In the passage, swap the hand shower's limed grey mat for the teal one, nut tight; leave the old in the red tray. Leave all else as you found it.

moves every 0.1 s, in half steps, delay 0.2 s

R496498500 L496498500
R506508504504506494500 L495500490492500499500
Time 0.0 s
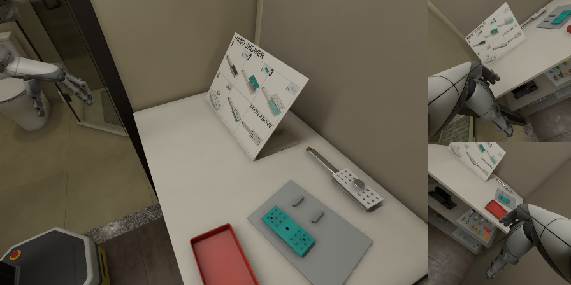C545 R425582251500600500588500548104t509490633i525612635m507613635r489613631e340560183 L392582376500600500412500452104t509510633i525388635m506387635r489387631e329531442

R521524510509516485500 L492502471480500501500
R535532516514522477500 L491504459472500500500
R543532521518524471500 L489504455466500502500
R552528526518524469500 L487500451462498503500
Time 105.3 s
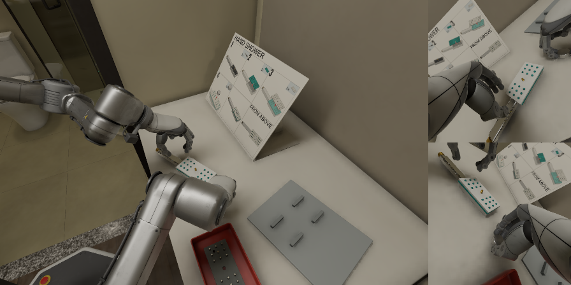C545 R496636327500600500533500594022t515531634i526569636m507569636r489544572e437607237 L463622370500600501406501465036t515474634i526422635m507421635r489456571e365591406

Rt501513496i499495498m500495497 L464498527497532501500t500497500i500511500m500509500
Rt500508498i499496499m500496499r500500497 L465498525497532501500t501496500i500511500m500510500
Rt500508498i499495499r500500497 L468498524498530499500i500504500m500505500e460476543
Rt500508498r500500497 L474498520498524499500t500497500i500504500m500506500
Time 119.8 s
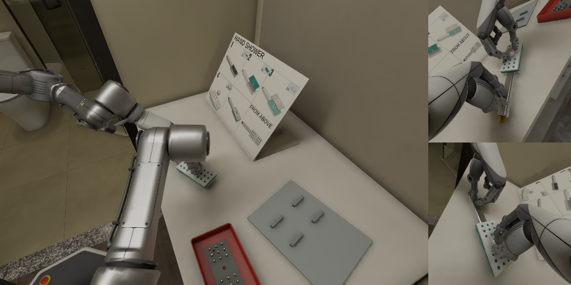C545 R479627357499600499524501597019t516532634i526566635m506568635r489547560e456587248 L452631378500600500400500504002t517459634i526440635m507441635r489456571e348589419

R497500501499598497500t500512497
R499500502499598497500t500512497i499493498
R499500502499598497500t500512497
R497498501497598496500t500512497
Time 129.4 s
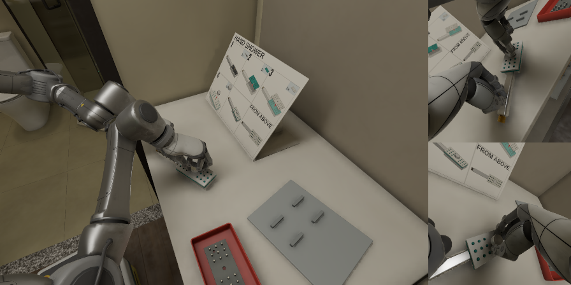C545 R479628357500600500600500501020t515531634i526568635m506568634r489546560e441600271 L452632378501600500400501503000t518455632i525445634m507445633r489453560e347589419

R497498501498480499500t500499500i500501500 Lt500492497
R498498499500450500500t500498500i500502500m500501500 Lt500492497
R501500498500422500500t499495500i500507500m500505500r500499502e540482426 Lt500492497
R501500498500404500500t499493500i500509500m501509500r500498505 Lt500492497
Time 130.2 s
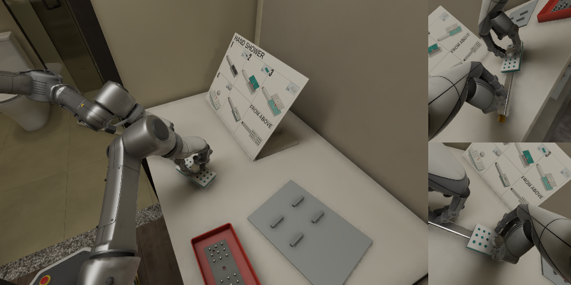C545 R478628357501600498550501586039t514523634i526578635m507579635r489544567e453591250 L452632378501600500400501503000t518454632i525445634m507445633r489453560e347589419

R502498496503396504500i499500500 Lt500492497
R504498497503396504500r500500501 Lt500492497
R504496500501396503500 Lt500492497
R502494501501394503500 Lt500492497
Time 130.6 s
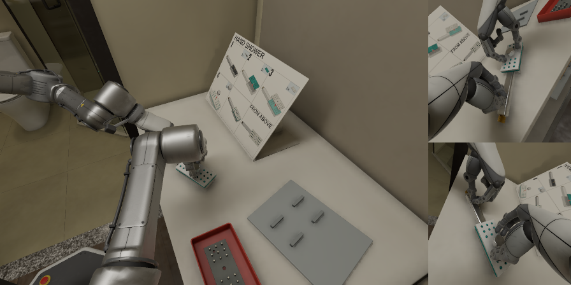C545 R479628356501600499475502597040t514523634i525579635m507579635r489544571e463574248 L452632378501600500400501503000t518454632i525445634m507445633r489453560e347589419

R499494502500394504500 Lt500492497
R497496501500394504500 Lt500492497
R497496501498404504500t501504500i500496500m500497500 Lt500492497
R496496500499418502500t501507500i500493500m500493500 Lt500492497
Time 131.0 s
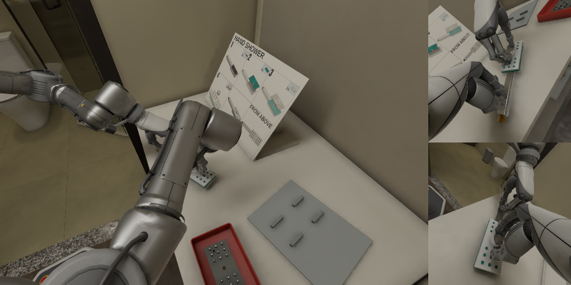C545 R479628357501600500418501558040t514523634i525579635m507578635r489544571e464566267 L452632378501600500400501503000t518454632i525445634m507445633r489453560e347589419

R496496500497446501500t502510500i500490500m500490500 Lt500492497
R496498498497476501500t500502500i500499500m500499500 Lt500492497
R499498497t500506498i500498499m500499499r500500499 Lt500492497
Rt501511497i500497499m500498499r500500497 Lt500492497
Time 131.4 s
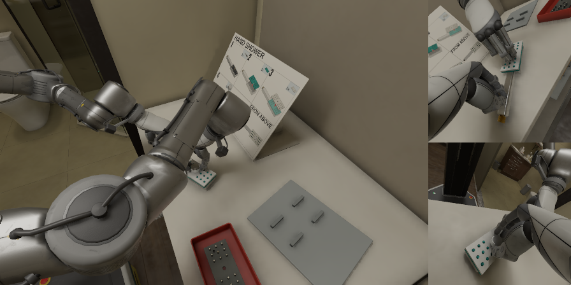C545 R479627357500600500402500520025t515529634i525570635m507570635r489544571e461562282 L452632378501600500400501504000t518454632i525445634m507445633r489453560e347589419

Rt501513497i499494499m500495499 Lt500492497
Rt501512497m500495499r500500497 Lt500492497
R496498500500506500500t501513497i499495499m500496499r500500497 Lt500492497
R496498500500522500500t501513497i500494499r500500497 Lt500492497
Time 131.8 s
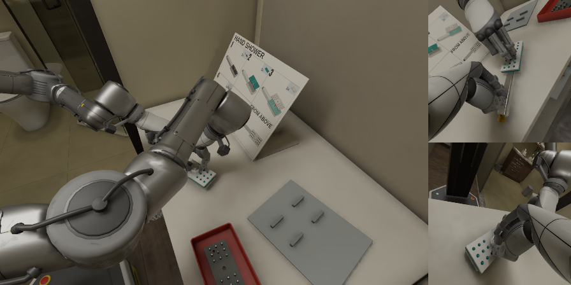C545 R479627357500600500402500520021t516532633i525569635m507568634r489544568e461562283 L452632378501600500400501504000t518454632i525445634m507445633r489453560e347589419

R496500498500544500500t501513497r500500497 Lt500492497
R496500498500570500500t501514496r500501497e518520420 Lt500492497
R498500499501590498500t501514496i499496498r500501497 Lt500492497
R497500496503598499500t501514496r500501497 Lt500492497
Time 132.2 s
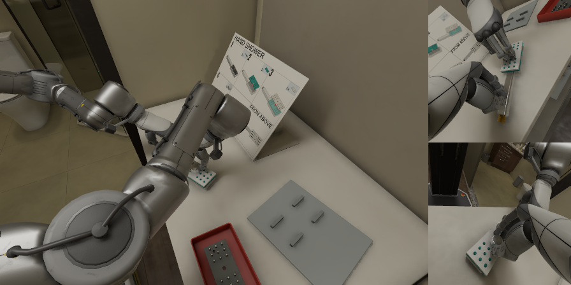C545 R479628357500600499413501550020t515532634i526568635m507567634r489544564e464565271 L452632378501600500400501504000t518454632i525445634m507445633r489453560e347589419

R496500498502600501500t501513496r500501498 Lt500492497
R496500498502600501500t501513497i499495499 Lt500492497
R496498500504598500500t501512497r499502499 Lt500492497
R495498502505598498500t501512497 Lt500492497
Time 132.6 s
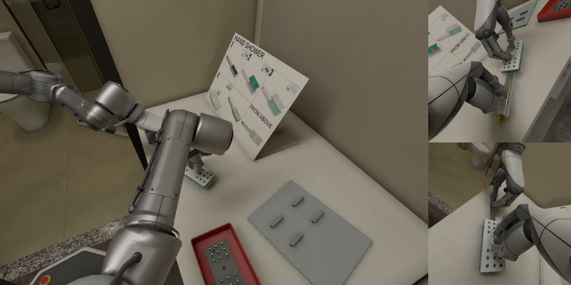C545 R479628356500600497469503595020t516533633i525569635m507568634r489545561e465570251 L452632378501600500400501503000t518454632i525445634m507445633r489453560e347589419

R495500502503598499500t501512497 Lt500492497
R494500504503598499500t501512497 Lt500492497
R496500504502598496500t501512497 Lt500492497
R496498503502598496500t501512497 Lt500492497
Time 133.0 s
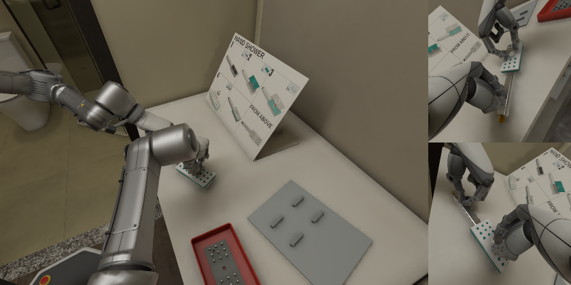C545 R479628356499600499541502591020t516532634i525569635m507568634r488547560e459582246 L452632378501600500400501503000t518454632i525445634m507445633r489453560e347589419

R496498503501598498500t501513497 Lt500492497
R498500504499600497500t501512497 Lt500492497
R496500503497592496500t501512496 Lt500492497
R496498503497572496500t501513496 Lt500492497
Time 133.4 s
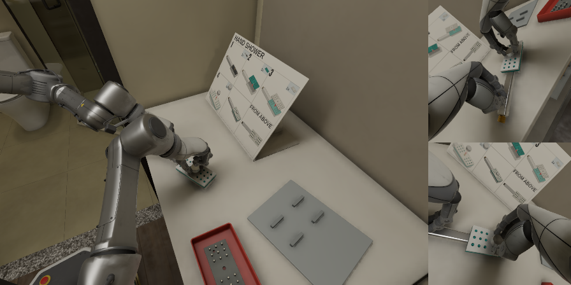C545 R479628356499600500592501540020t516532634i525569635m507568634r488547560e449595259 L452632378501600500400501503000t518454632i525445634m507445633r489453560e347589419

R498498504499548497500t500508498i500496499m500498499 Lt500492497
R499498502498526499500t500501500i500499500m500499500 Lt500492497
R497498501498510499500t500499500i499500500m500499500 Lt500492497
R500498500500504500500t500499500i499500500m500500499 Lt500492497
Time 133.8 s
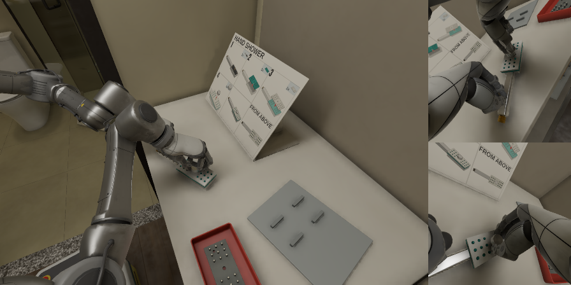C545 R479627357500600500600500502021t516532634i526569635m507569635r488547560e443598270 L452632378501600500400501503000t518454632i525445634m507445633r489453560e347589419

R500500500500494500500t500499500i500501499m500500499 Lt500492497
R498500499500464500500t500499500i500501500m500501500e522488466 Lt500492497
R498500499500434500500t499496500i500504500m500503500 Lt500492497
R499498497500412500500t499492500i500507500m500508500r500498504 Lt500492497
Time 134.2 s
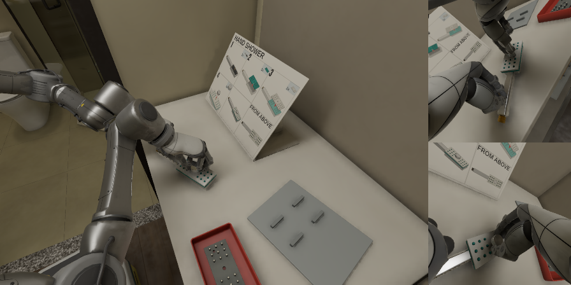C545 R479628357500600499599500512024t515531634i525571635m507571634r488547560e445597268 L452632378501600500400501503000t518454632i525445634m507445633r489453560e347589419

R500498496502400501500m500509500r501497507e548460414 Lt500492497
R501498498501396503500m500505501r501497507 Lt500492497
R501498498503394504500i500502500r500499506 Lt500492497
R501496498503394504500r500500504 Lt500492497
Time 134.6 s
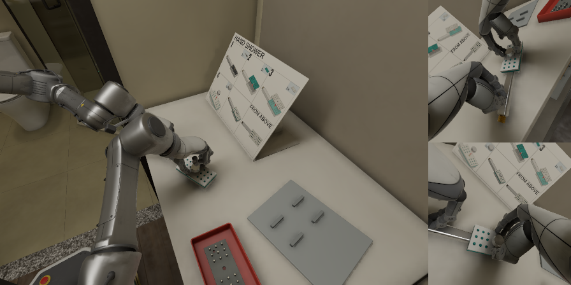C545 R479628357501600498567501574039t514523634i525578635m507580635r489544566e454589251 L452632378501600500400501503000t518454632i525445634m507445633r489453560e347589419

R502496496503394504500m500499500r500500503 Lt500492497
R503496499503396504500 Lt500492497
R503496499503396504500 Lt500492497
R503496499501396503500 Lt500492497
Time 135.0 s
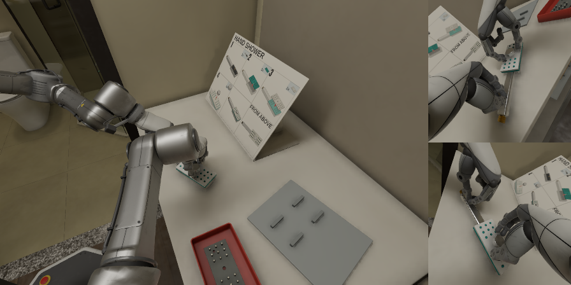C545 R479628356501600498484502599040t514523634i525579635m507579635r489544571e464572247 L452632378501600500400501503000t518454632i525445634m507445633r489453560e347589419

R499494502501394503500 Lt500492497
R496494503500394504500 Lt500492497
R496496503500398504500t500502500i500499500m500498500 Lt500492497
R496496500499410502500t501505500i500495500m500495500 Lt500492497
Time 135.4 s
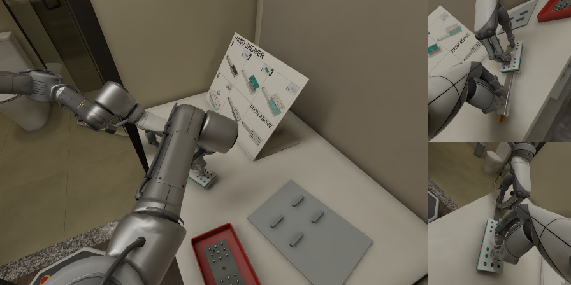C545 R479628356501600500425501566039t514523634i525579635m507578635r489544571e466564264 L452632378501600500400501503000t518454632i525445634m507445633r489453560e347589419

R496496500499430502500t501508500i500492500m500491500 Lt500492497
R498496499497462501500t502510500i500490500m500495500 Lt500492497
Rt500503500i500496500m500495500 Lt500492497
Rt500497500i500496500m500496500 Lt500492497
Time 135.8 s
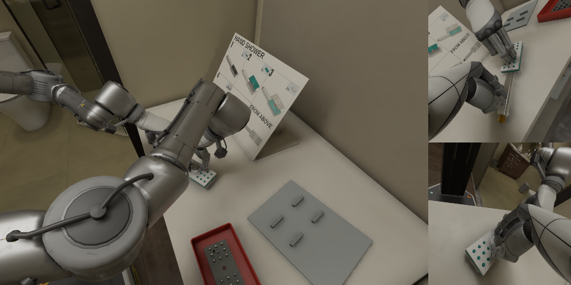C545 R479627357500600501402500521026t515529634i525571635m507570635r489544571e462561282 L452632378501600500400501504000t518454632i525445634m507445633r489453560e347589419

Rt500502499i500501500m500499500 Lt500492497
R498500499500504500500t501509498i500498499m500498499r500500498 Lt500492497
R498500499500522500500t501513497i500497499m500497498r500500497 Lt500492497
R498500499500544500500t501510498i500497499r500500497 Lt500492497
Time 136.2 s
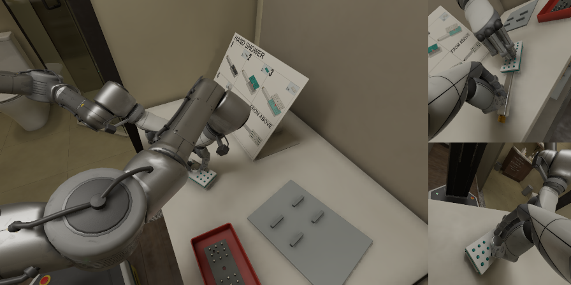C545 R479627357500600500402500521023t515530634i525569635m507568635r489544571e462561282 L452632378501600500400501503000t518454632i525445634m507445633r489453560e347589419

R499500497500570500500t501511498i499497500r500500497e520514421 Lt500492497
R497500496500590500500t501512497i499496499m499497499r500500497 Lt500492497
R497500496502598501500t501513497i499495499m499496499r500500497 Lt500492497
R497500496503598499500t501513496r500501497 Lt500492497
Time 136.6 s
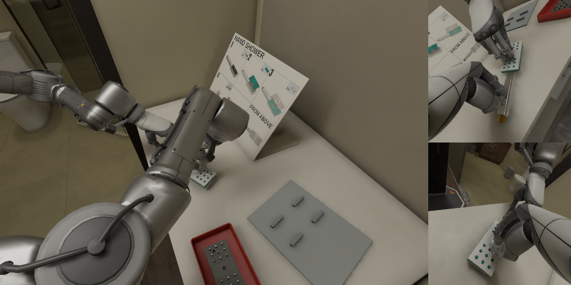C545 R479628357501600498424502565020t515531634i525568635m507567634r489544566e466564266 L452632378501600500400501503000t518454632i525445634m507445633r489453560e347589419

R497500496503598499500t501514496i499494498m500495498r500501497 Lt500492497
R496500498503598499500t501513496i499493498r500501497 Lt500492497
R494500499503598499500t500512497r500501497 Lt500492497
R493498501503598499500t500512497e468574479 Lt500492497
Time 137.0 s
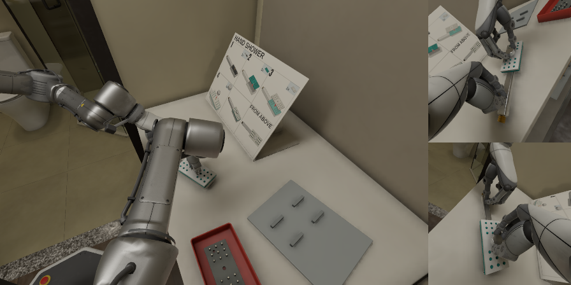C545 R479628356500600498487502599019t516532634i525568635m506567634r489545563e466568248 L452632378501600500400501503000t518454632i525445634m507445633r489453560e347589419

R495498502504598497500t500512497r500501499 Lt500492498
R496500503502598496500t500513496m500494498r500501499 Lt500492498
R496498503501598498500t500513496 Lt500492497
R497498501501600498500t500513496 Lt500492497
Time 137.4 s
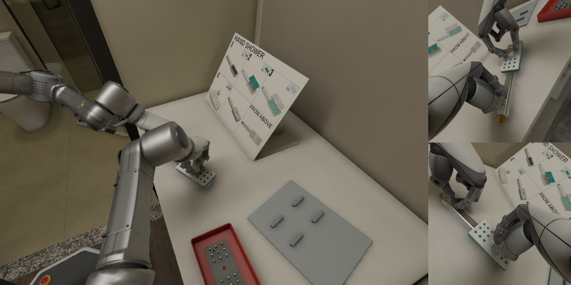C545 R479628356499600499557501582019t516532634i526568635m506568634r489546560e458583247 L452632378501600500400501503000t518454632i525445634m507445633r489453560e347589419

R497500501499600497500t500512497 Lt500493498m499501500
R497498501497592496500t500512497e460530587 Lt500493498
R497498501497572496500t500512497 Lt500493498
R497498501499548497500t500508498i499496499m500496499 Lt500494498i499501500
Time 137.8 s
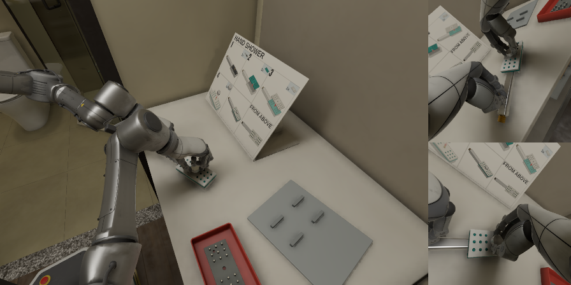C545 R479627356499600500597501524019t516532634i526568635m506568635r489546560e449594263 L452632378501600500400501504000t518454632i525444634m506445633r489453560e347589419

R497498501498524499500t500502500i500499500m500499500 Lt500496499m501500500
R499500502498510499500t500499500i500500499m500500499 Lt500497499m501499500
R500500500i500500499 Lt500498499i500499500
R498498499498494499500t500499500i500501500m500501500 Lt499499500m500499501r500501501
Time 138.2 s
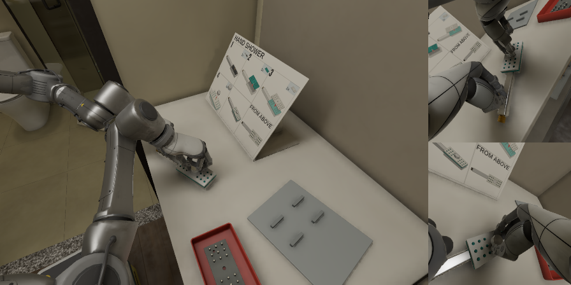C545 R479627357499600500600501501021t515532634i526569635m506569635r489546560e446595270 L452632378501600500400501504000t518454633i525444634m507445633r489453560e347589419

R498498499500466500500i500501500m500501500
R500498500500434500500t499496500i500504500m500503500e534478437 Lt500495499i500502500m499501500
R501500498500412500500t499493500i500508500m500508500r500498504 Lt500494498m500502499
R500500496502400501500m501509500r500499506 Lt500495499
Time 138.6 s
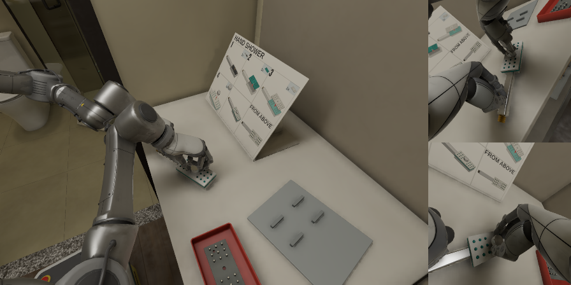C545 R479627357500600499597500526025t515530634i526571635m506571635r489546560e450593263 L452632378501600500400501504000t518454633i525443634m507444634r489454561e347589419

R500500496501394503500t499496500m501505500r500499507e545446420 Lt500497499i500501500m500500499r500499499
R499498497501394503500r500499506 Lt499499500i500499500m500499500
R501496498503394504500t500499500r500499505 Lt499501500m500498501r500500501
R503498499503396504500 Li500498500m500498501r500502503
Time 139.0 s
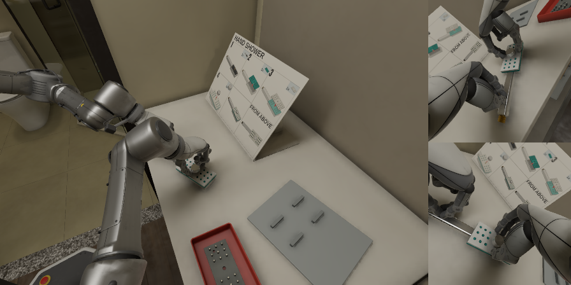C545 R478628357501600498542502591039t514524634i526578635m507579635r489544568e459582248 L452632378501600500400501503000t518454633i525444634m507444633r489453560e347589419

R503496499503398504500 Lr500502504
R503496499503400504500r500500501 Lt500499500i500500501m500501500
R503496499501402503500 Lt500494499i500503500m500503499r500500501
R499494502501400503500 Lt500491497i499504499m500504498r500499498
